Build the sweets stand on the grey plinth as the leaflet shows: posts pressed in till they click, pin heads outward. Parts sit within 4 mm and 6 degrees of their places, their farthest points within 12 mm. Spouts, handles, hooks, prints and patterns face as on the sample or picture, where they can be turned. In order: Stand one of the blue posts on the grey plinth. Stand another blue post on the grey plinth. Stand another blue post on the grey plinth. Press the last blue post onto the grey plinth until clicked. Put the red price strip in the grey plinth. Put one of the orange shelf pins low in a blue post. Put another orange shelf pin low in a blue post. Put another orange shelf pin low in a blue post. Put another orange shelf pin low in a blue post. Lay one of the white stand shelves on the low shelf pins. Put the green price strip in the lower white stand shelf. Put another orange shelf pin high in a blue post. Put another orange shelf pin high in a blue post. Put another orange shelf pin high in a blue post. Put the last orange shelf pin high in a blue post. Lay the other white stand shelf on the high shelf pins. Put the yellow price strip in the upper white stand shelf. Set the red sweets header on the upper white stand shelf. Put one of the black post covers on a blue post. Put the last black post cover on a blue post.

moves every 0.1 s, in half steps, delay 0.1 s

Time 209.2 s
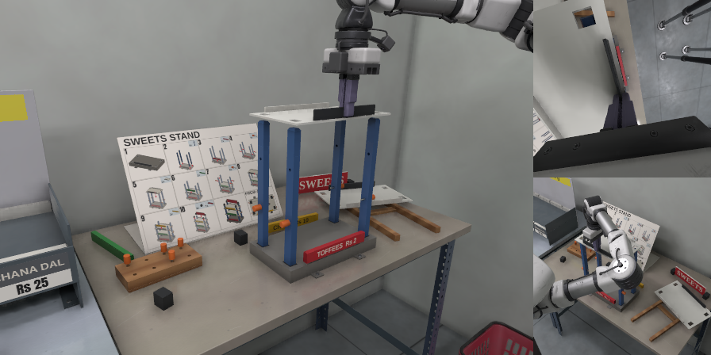C518 R541530443499600500558501418003e631481450

R498510501
R500510500
R500510500
R500510500
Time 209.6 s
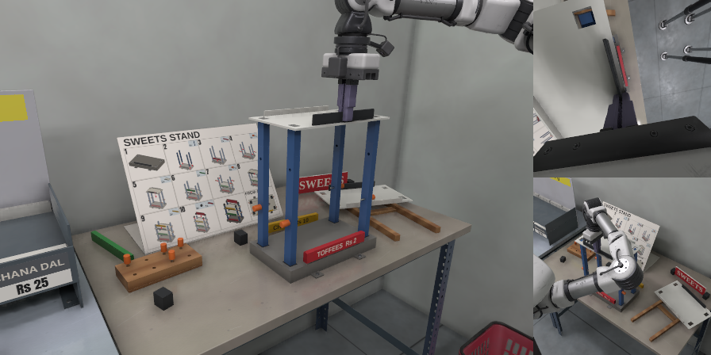C518 R541532443498600500558501418003e631481450

R500510500
R500510500
R500508500
hold
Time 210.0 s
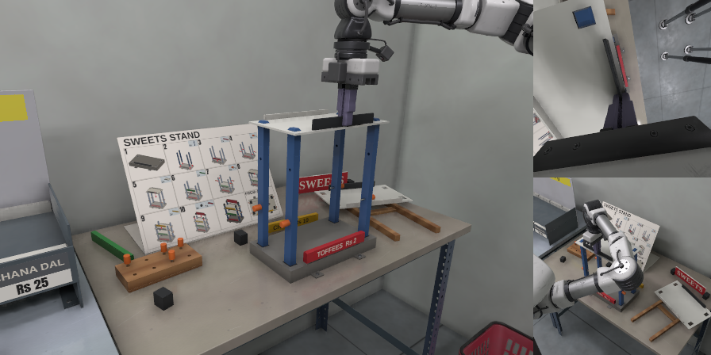C518 R541534443498600500558501418003e631482450

hold
hold
R500520500
R500544500
R500574500
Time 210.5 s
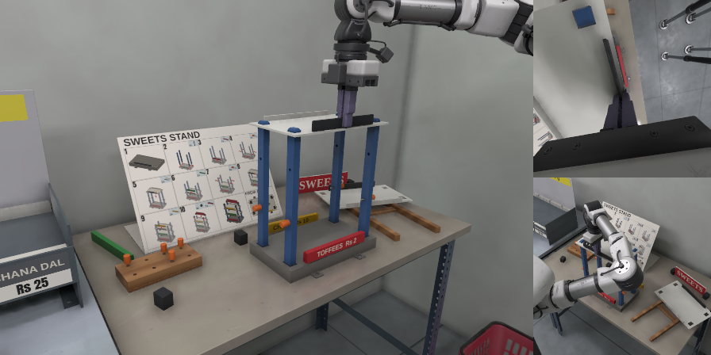C518 R541536443498600501558501418003e631483451

R500594500
R500604500e494550516
R500604500
R500596500
